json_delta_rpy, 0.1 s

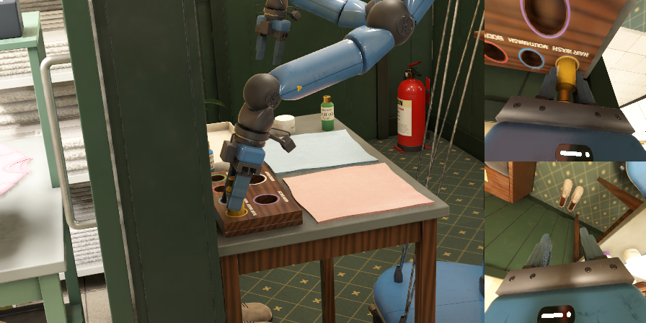R 474 -435 141, 21 0 -98, -67 72 -14, 56. L 677 434 60, 34 5 -94, -13 99 0, 33. Base. Camera 764 1791 649, -8 -93 -35, -99 11 -7

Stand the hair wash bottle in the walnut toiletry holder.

{"right": {"position": {"x": 0.1, "y": 0.1, "z": 0.3}}, "left": {"grip": 0.50}}
